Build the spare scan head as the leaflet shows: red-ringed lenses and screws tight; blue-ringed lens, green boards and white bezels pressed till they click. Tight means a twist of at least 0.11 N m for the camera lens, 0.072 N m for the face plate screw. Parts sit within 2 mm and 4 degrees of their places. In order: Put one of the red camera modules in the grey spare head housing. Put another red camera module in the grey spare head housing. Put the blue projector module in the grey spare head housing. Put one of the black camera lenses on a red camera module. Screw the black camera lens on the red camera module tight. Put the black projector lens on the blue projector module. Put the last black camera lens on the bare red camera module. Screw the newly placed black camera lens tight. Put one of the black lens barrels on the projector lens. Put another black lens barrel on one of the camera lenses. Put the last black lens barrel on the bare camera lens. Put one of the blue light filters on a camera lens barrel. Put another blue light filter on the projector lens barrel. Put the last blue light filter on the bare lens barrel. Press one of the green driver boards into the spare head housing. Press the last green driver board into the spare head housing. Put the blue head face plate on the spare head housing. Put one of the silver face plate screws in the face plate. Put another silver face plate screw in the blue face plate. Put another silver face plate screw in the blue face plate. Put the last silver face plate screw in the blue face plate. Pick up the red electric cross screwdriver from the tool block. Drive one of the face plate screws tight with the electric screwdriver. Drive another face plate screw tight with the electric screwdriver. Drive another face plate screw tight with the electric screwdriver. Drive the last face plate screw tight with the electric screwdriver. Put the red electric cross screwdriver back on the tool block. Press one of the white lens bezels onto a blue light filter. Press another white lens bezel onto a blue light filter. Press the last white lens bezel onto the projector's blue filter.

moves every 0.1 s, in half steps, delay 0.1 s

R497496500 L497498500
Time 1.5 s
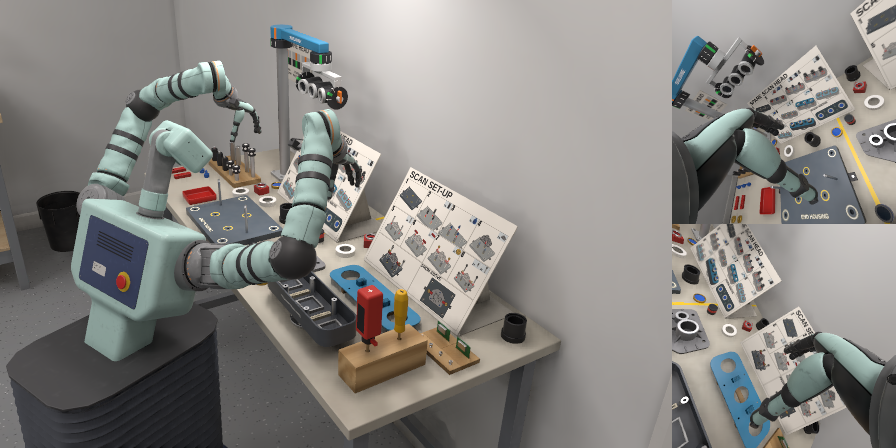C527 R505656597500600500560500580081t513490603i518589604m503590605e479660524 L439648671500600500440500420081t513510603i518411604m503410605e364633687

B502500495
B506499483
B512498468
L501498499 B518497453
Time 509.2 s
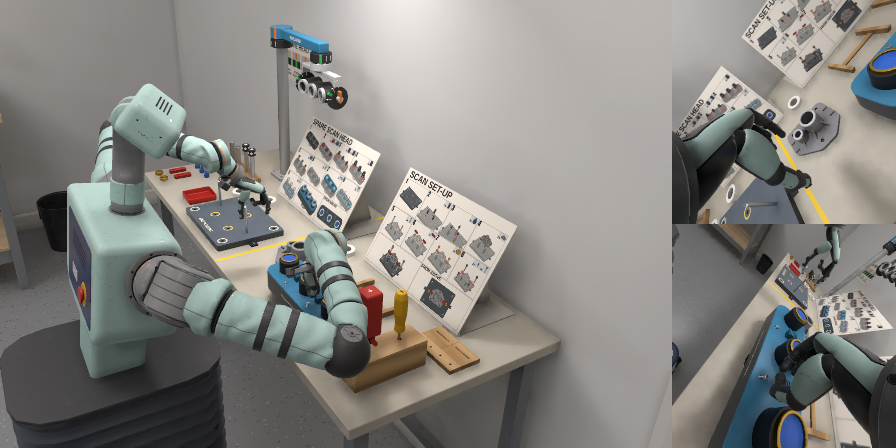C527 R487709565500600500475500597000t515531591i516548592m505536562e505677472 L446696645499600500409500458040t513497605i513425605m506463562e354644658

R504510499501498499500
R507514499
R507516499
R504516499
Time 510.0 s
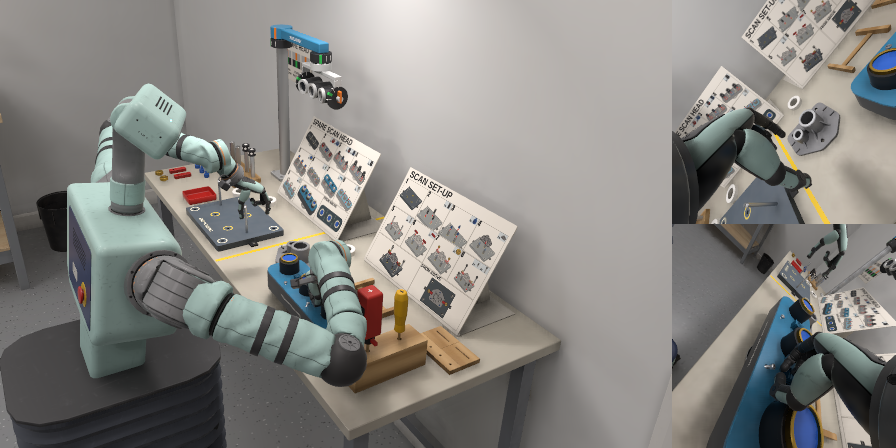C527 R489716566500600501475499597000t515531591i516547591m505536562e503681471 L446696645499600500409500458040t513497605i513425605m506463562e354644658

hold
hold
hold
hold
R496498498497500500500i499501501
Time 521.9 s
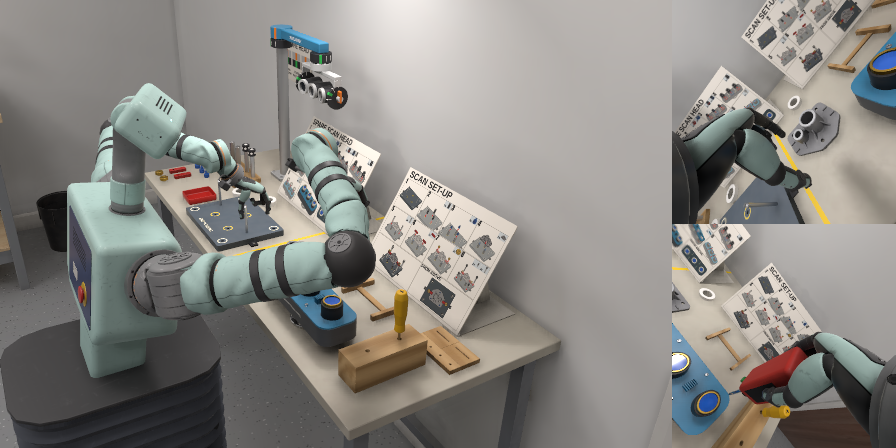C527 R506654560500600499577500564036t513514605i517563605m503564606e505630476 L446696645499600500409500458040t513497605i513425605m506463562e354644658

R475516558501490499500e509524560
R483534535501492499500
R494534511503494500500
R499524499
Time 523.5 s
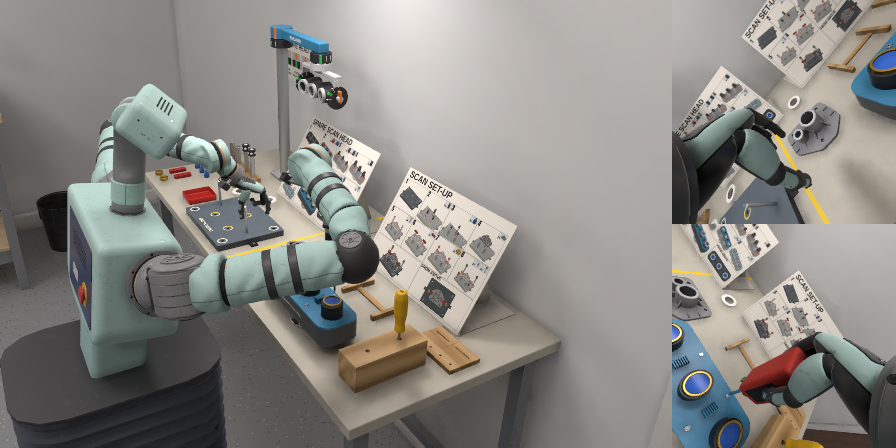C527 R502670575499600497571503570036t513514605i517563605m503564606e508640490 L446696645499600500409500458040t513497605i513425605m506463562e354644658

hold
hold
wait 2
R499494496
hold
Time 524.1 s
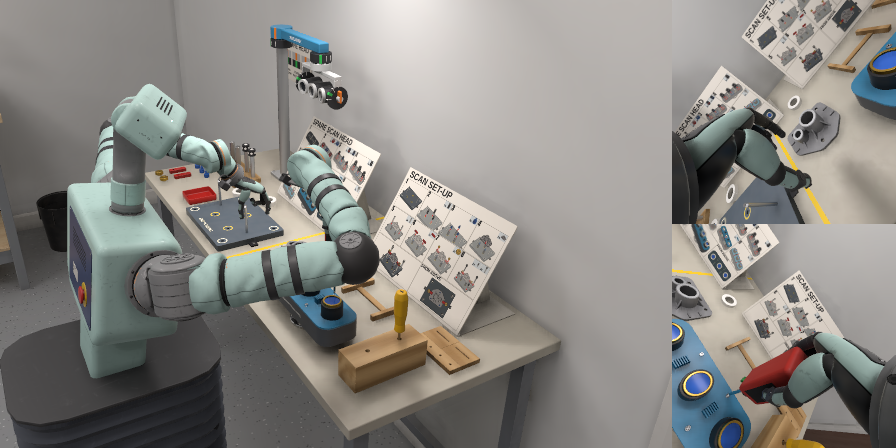C527 R502670575499600497571503570036t513514605i517563605m503564606e508641490 L446696645499600500409500458040t513497605i513425605m506463562e354644658

hold
hold
R500498497
R500502497
R497504497
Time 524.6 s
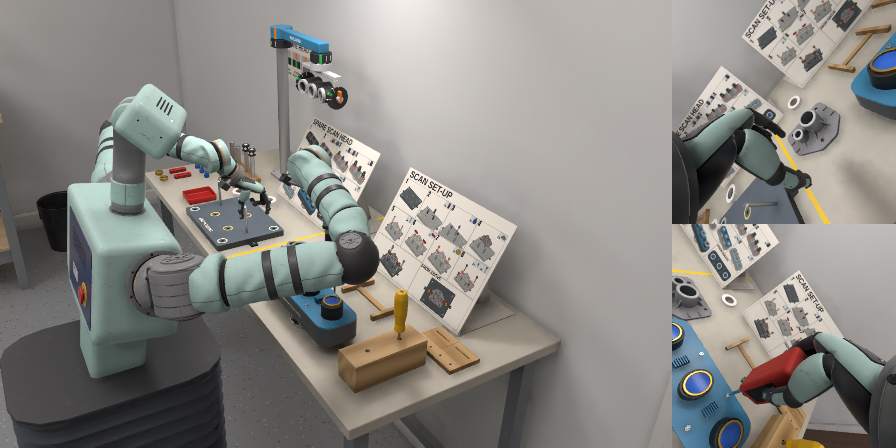C527 R502670575499600497571503570036t513514605i517563605m503564606e508641490 L446696645499600500409500458040t513497605i513425605m506463562e354644658

R497504497
R499504496
R499502496
R499502499
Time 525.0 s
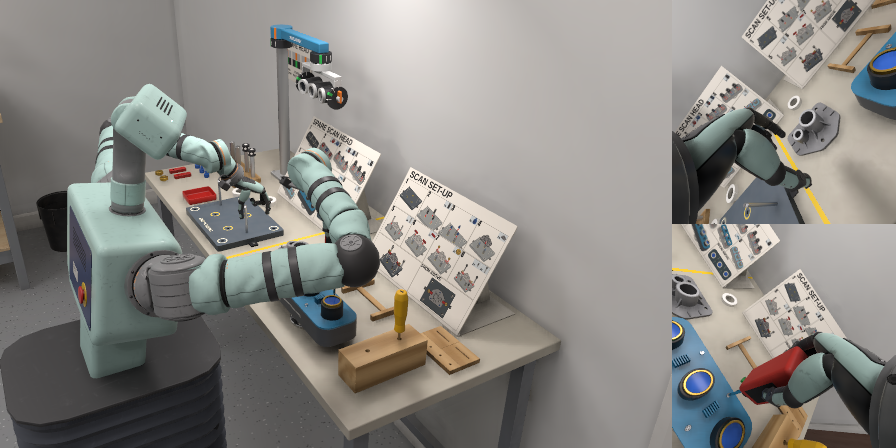C527 R502672575499600497571503570036t513514605i517563605m503564606e508642489 L446696645499600500409500458040t513497605i513425605m506463562e354644658

hold
R500502497
hold
hold
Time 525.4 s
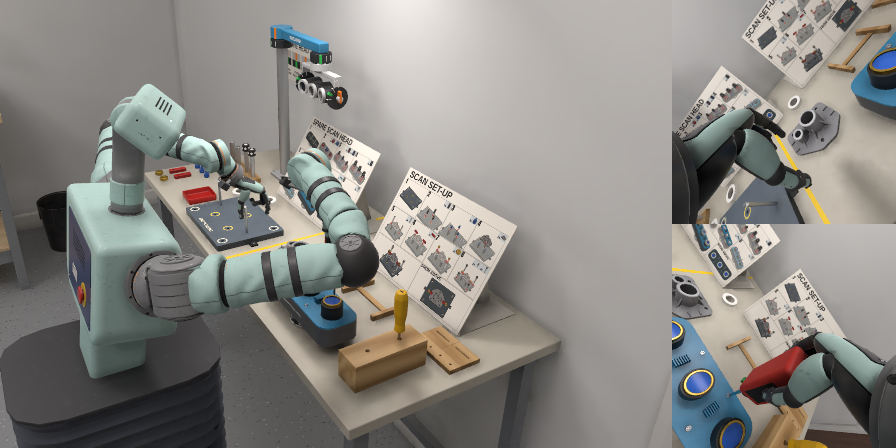C527 R502672575499600497571503570036t513514605i517563605m503564605e508642490 L446696645499600500409500458040t513497605i513425605m506463562e354644658

hold
hold
hold
R500502497500502500500t502530490i500481495m500489496
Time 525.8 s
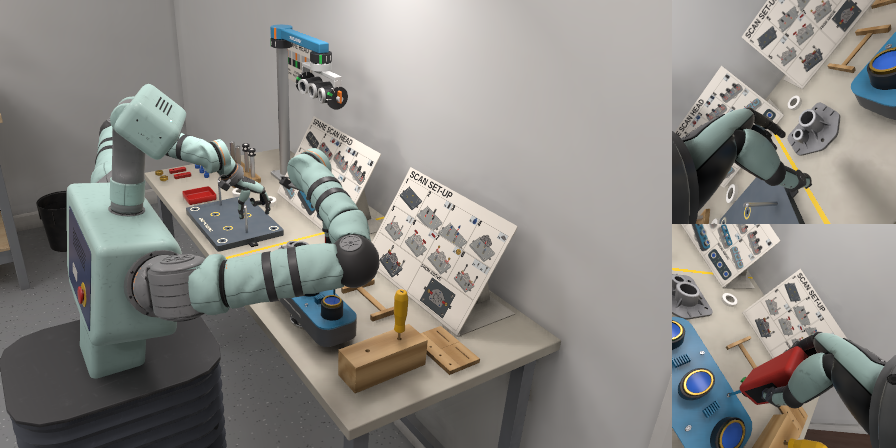C527 R502672575499600497571503570036t513514605i517563605m503564605e508642490 L446696645499600500409500458040t513497605i513425605m506463562e354644658

R500504497t505543481i500472490m500484494
R500504497500502500500t505545479i499470489m501483494
Rt505546477i498469488m501481493
R499504499500502500500t506546477
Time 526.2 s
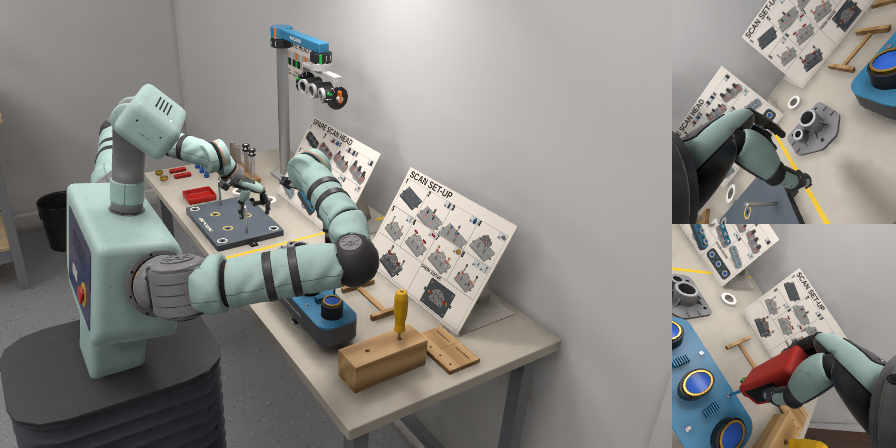C527 R502672575499600497572503569035t513515604i523562605m504564605e508642490 L446696645499600500409500458040t513497605i513425605m506463562e354644658

R497504500500504500500
hold
R497504497500502500500t511547477
R497504494500502500500
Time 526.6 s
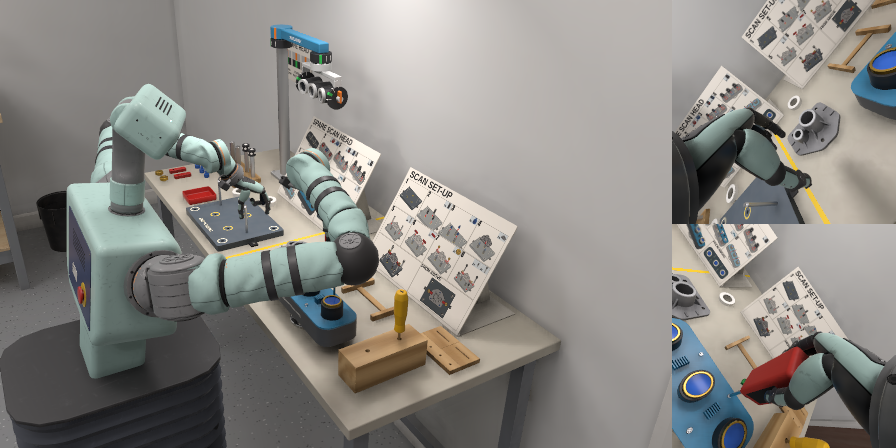C527 R502672575499600497573503568035t510515604i518561605m504563605e508641490 L446696645499600500409500458040t513497605i513425605m506463562e354644658

R499504493499502499500
R500504494499502499500
R500504494499504501500
R503504494m500483494
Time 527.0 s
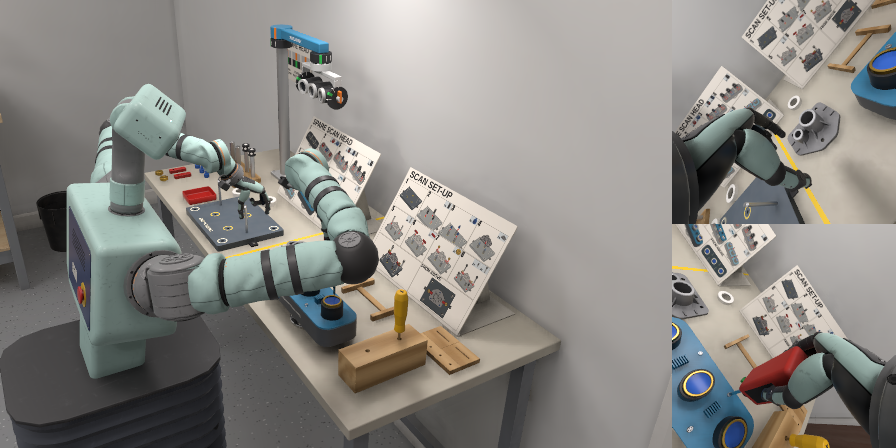C527 R501672575499600497574503567035t514514605i518562605m504562605e508641490 L446696645499600500409500458040t513497605i513425605m506463562e354644658

R503504494500502500500
R502504496500502500500
R503504497500502500500
R501504499500502500500
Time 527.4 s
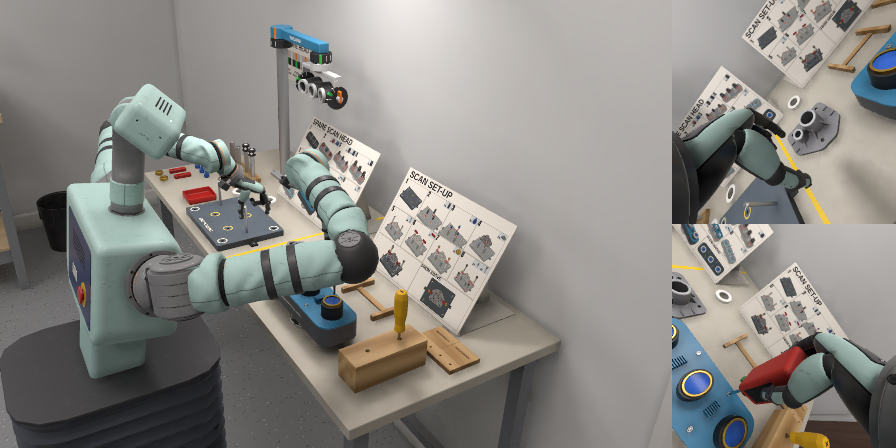C527 R502672575498600497576503565035t515514605i518562605m504562605e508640490 L446696645499600500409500458040t513497605i513425605m506463562e354644658

R500504500500502500500
R500504500500502500500
R500504500500504500500
R497504500
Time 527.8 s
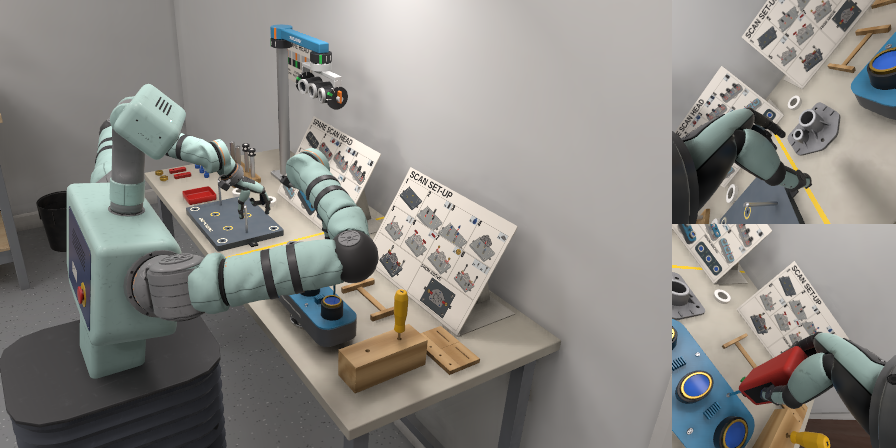C527 R502672575498600497576503564035t515514605i518562605m504562605e508640491 L446696645499600500409500458040t513497605i513425605m506463562e354644658

hold
R497504497499502499500
R496504496
R497504494500502500500
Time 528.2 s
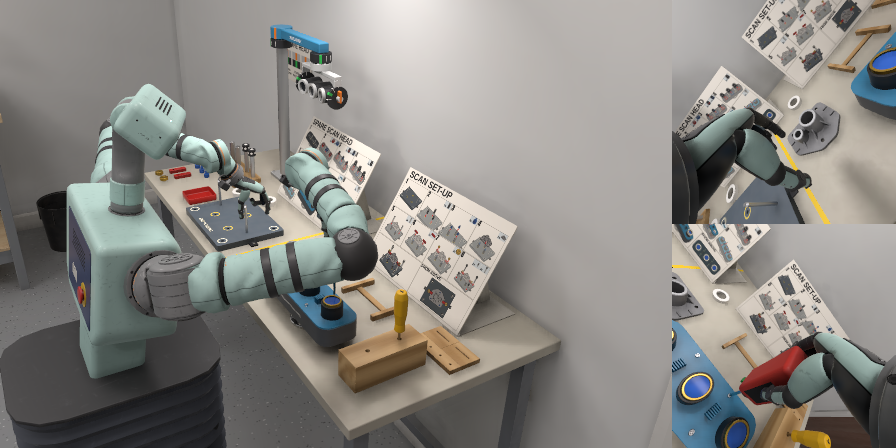C527 R502672576498600497578503563035t515514605i518562605m504562605e508639492 L446696645499600500409500458040t513497605i513425605m506463562e354644658

R499504493500504500500
R499506493
R502506493500502500500
R503504494500502500500
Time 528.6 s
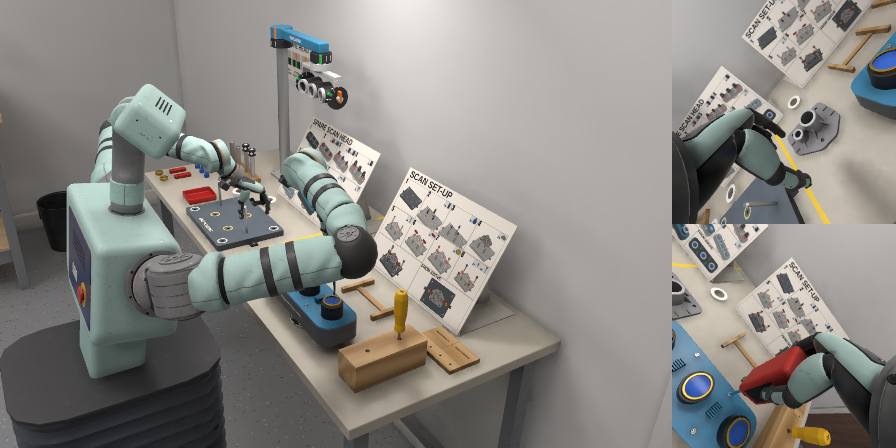C527 R501673575498600497579503561035t515514605i518562605m504562605e508639491 L446696645499600500409500458040t513497605i513425605m506463562e354644658

R503504494500502500500t504547477m500484495
R502506496500502500500
R503506497500502500500
R501504499500502500500
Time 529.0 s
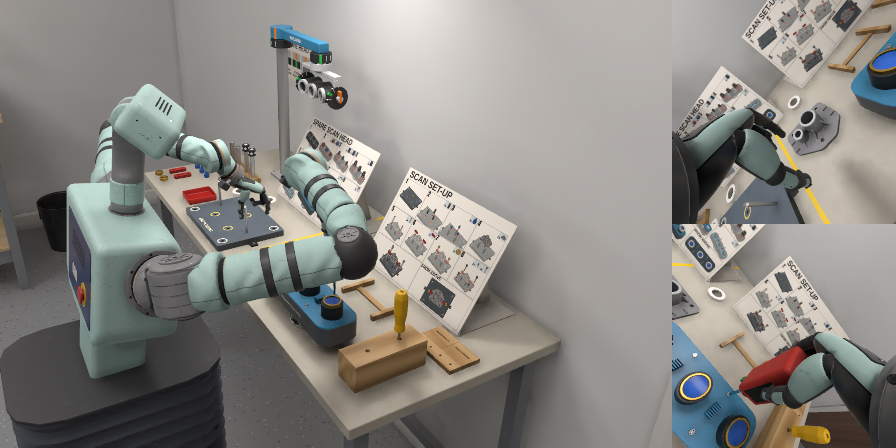C527 R502673575498600497580503560035t514514605i518562605m503562605e508639491 L446696645499600500409500458040t513497605i513425605m506463562e354644658

R501506499500504500500
R499506499
hold
R497504497499502499500
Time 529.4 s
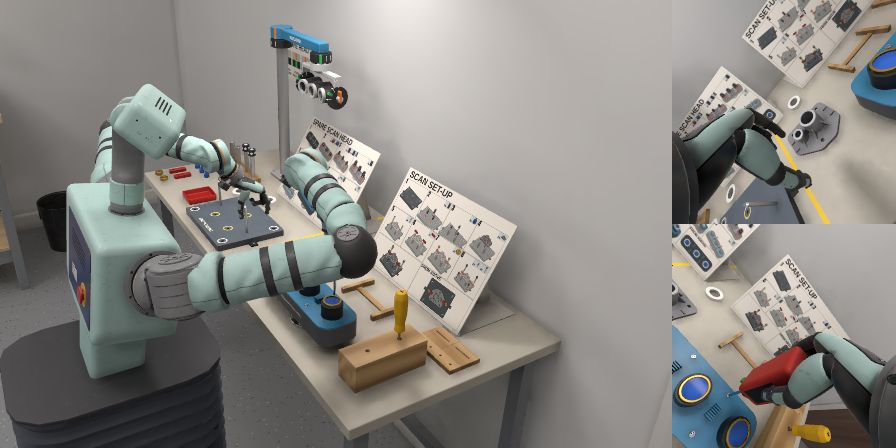C527 R502673575498600497581503559035t514514605i518562605m503562605e508639492 L446696645499600500409500458040t513497605i513425605m506463562e354644658

hold
R500504497500502500500
R500504497500504500500
hold
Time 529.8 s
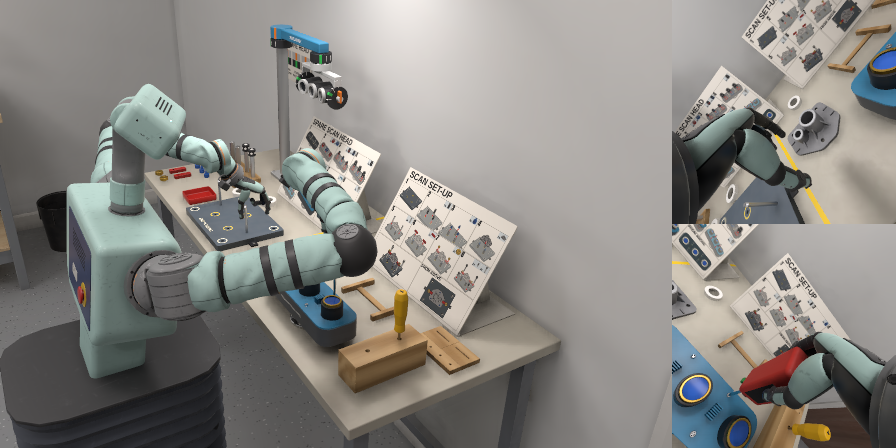C527 R502673575499600497582503558035t512514604i518562605m503563605e507638492 L446696645499600500409500458040t513497605i513425605m506463562e354644658

R500504494500504500500
hold
R500504497
R500504497499504501500t511547477m500481493
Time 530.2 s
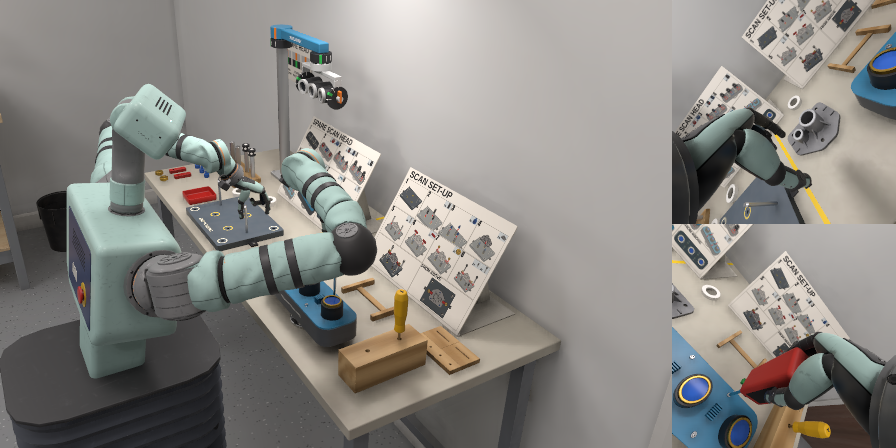C527 R502673575499600497583503556035t508515604i518561605m504564606e507638492 L446696645499600500409500458040t513497605i513425605m506463562e354644658

hold
R500502497500504500500t520546477i498473489m499479492
R500496497500500500500
Rt525546477i498474490
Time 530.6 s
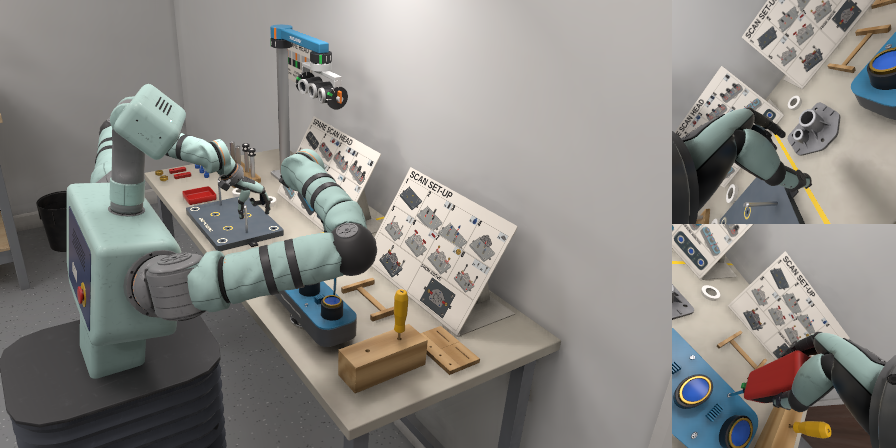C527 R502673575499600498583502556033t498516602i519559605m505565605e507638492 L446696645499600500409500458040t513497605i513425605m506463562e354644658

hold
Rt526547476
hold
Rt526547476m499480493
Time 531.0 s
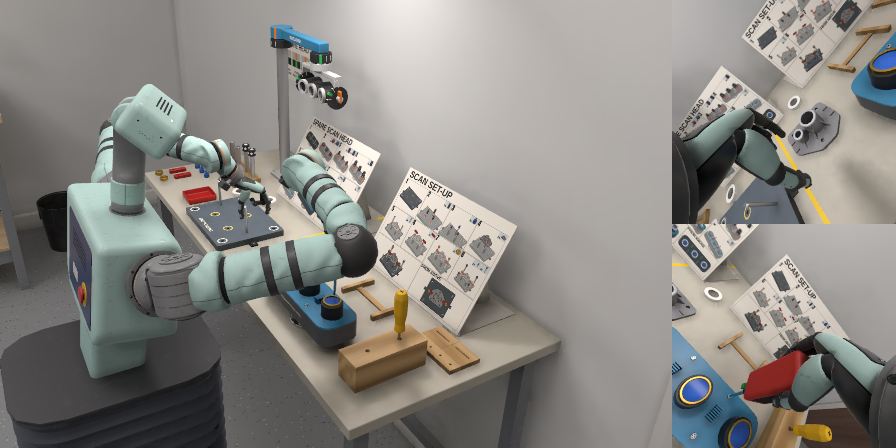C527 R502673575499600498582502558034t499516603i518559605m505565605e508638492 L446696645499600500409500458040t513497605i513425605m506463562e354644658

R499496496500490500500t526542482i499478493m498483495
R497496494500468500500t526535487i499483495m498485496
R496498493500462500500t521527493i498487497m498488497
R496498493501466499500t515521496i498490498m499490498
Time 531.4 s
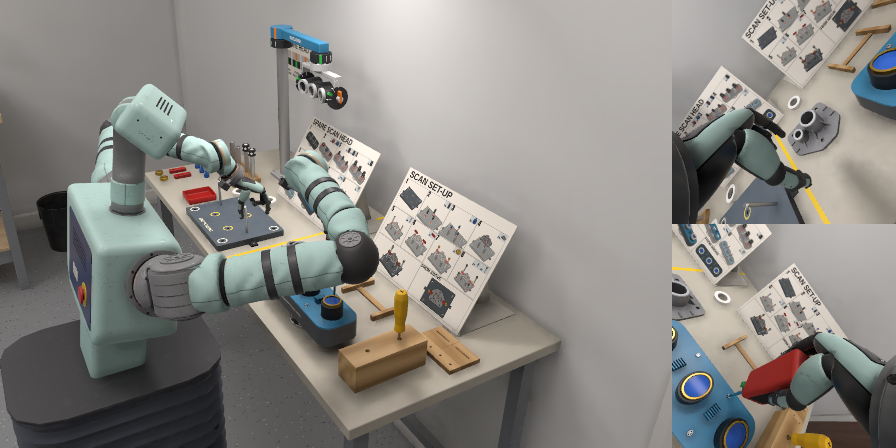C527 R502673575499600498573502568036t506515604i518561605m504565605e508642489 L446696645499600500409500458040t513497605i513425605m506463562e354644658

R496498496501478499500t511517497i498490498m499492498
Rt508515497i499491498m500493498
R497498497t506513498i500492499
Rt506512498i500493499m500494499
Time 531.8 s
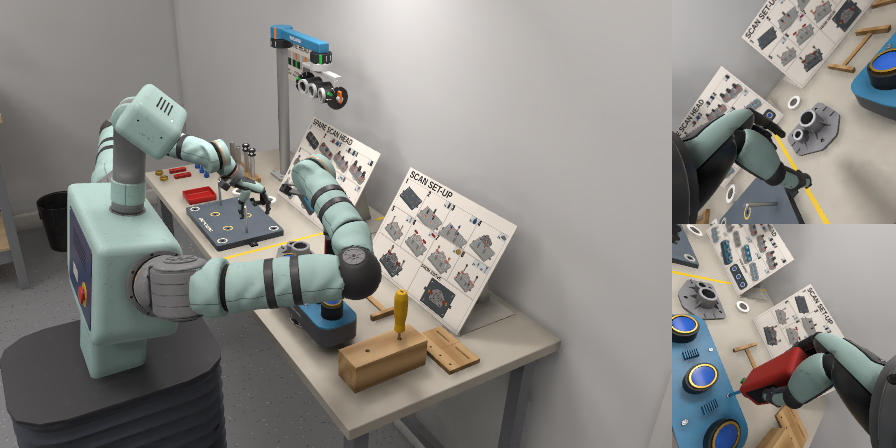C527 R501673574500600499559500581037t513514604i517563605m502564605e509646486 L446696645499600500409500458040t513497605i513425605m506463562e354644658

hold
Rt506519496i500489497m500493498
Rt506525494i499485496m500490497
R499496499500506500500
R500494497500510500500t506526494
R499492496500504500500t507525494
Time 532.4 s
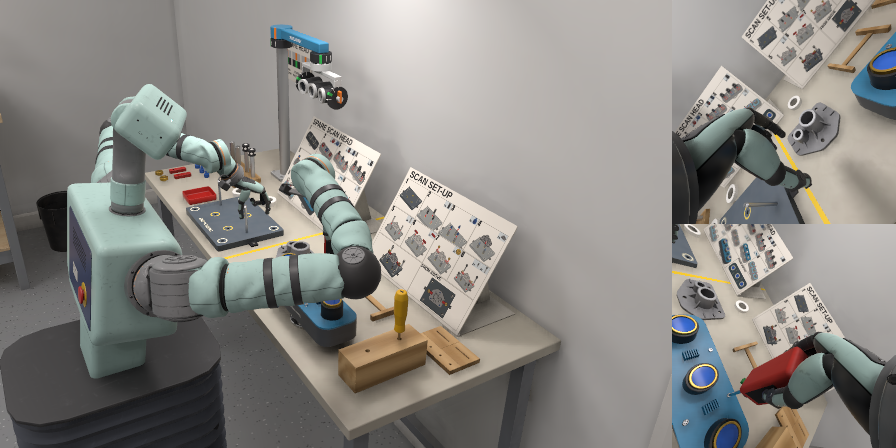C527 R501673574500600499560501580037t512514604i517562605m503564605e509645486 L446696645499600500409500458040t513497605i513425605m506463562e354644658

R499492496500494500500
R500490497500486500500
R499488496500484500500
R497488497501484499500
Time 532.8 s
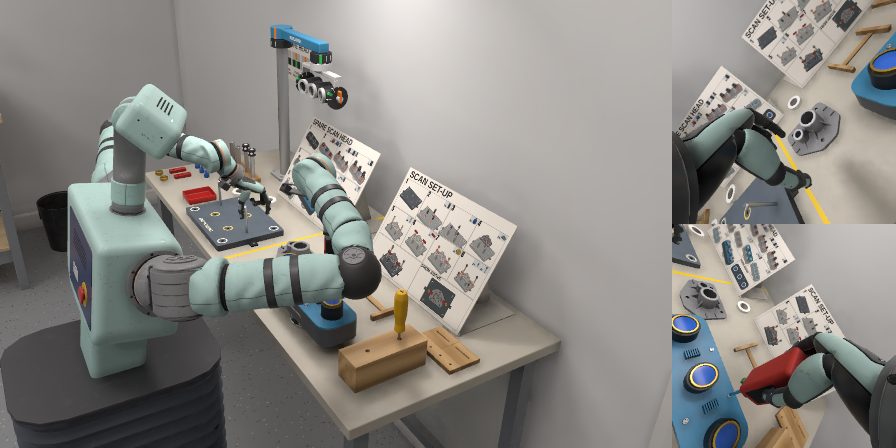C527 R501673574500600499556501583037t513513605i517562605m502563605e509646486 L446696645499600500409500458040t513497605i513425605m506463562e354644658

R497486497501484499500
R497484497500490500500t503526493m501492498
R497486497500496500500t500525493m501493498
R499490499
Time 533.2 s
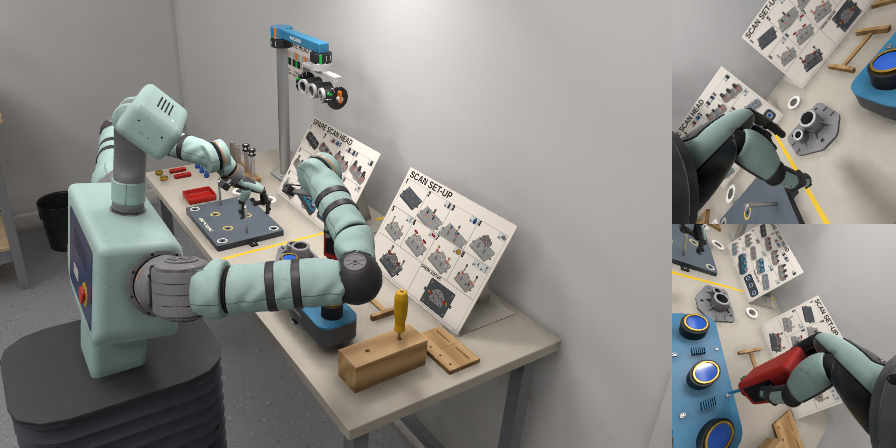C527 R501671574500600499547501588036t518514605i516563605m502562605e509647484 L446695645499600500409500458040t513497605i513425605m506463562e354644658

R499494499t498524494i501484497
hold
Rt497524494
hold
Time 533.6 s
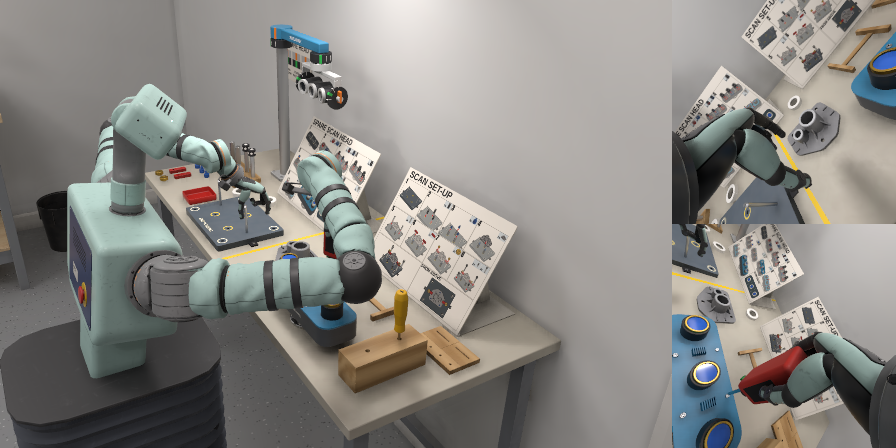C527 R501671574500600499547501589036t517514605i517563605m502563605e509647485 L446696645499600500409499458040t513497605i513425605m506463562e354644658

R497480497
R493458495500502500500
R472444485499516501500
R445440469497530500500
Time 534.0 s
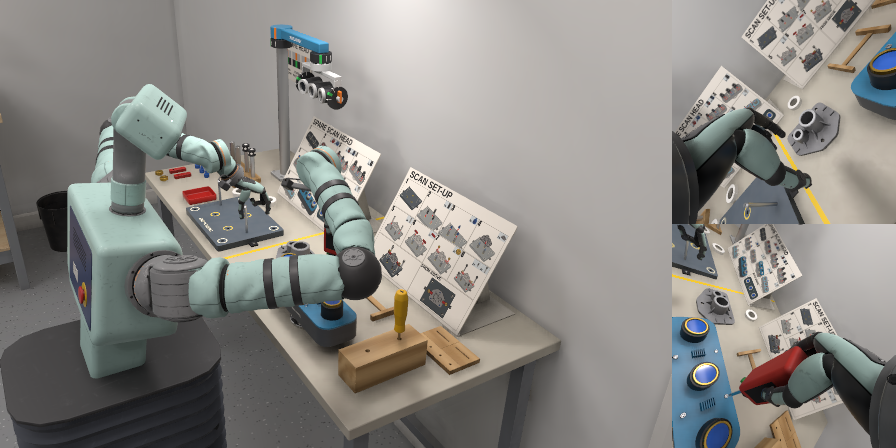C527 R501667574500600499547501588036t514514605i517563606m502563605e509644485 L446696645499600500409500458040t513497605i513425605m506463562e354644658

R431450463496534501500
R432464464497534503500e479428503
R452490474499524501500e486458505
R479516486497512500500e498494507
